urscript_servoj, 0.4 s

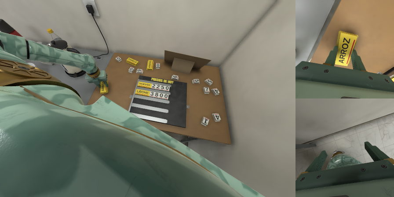R joints -27 5 -10 70 134 58 94, 55 -312 562, -3 -39 -92, -96 -23 13, 110. L joints 37 89 -79 104 90 -53 -103, 269 507 840, 0 -1 -100, 67 -74 1, 39. Torso joints 398. Base. Head 32 63. Camera 100 34 1415, 39 24 -89, 53 -85 0
servoj([-0.4715, 0.0926, -0.1780, 1.2226, 2.3314, 1.0091, 1.6339]) # right
rq_move(0) # right
servoj([0.6462, 1.5584, -1.3716, 1.8177, 1.5643, -0.9325, -1.8030]) # left
rq_move(165) # left
set_torso([0.398])
set_base([0.000, 0.000, 0.0000])
set_head([0.5566, 1.0989])

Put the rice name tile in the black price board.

servoj([0.6906, 1.4707, -1.3047, 2.0294, 1.4676, -1.1815, -1.7374]) # left
rq_move(187) # left
set_base([0.000, 0.000, -0.0001])
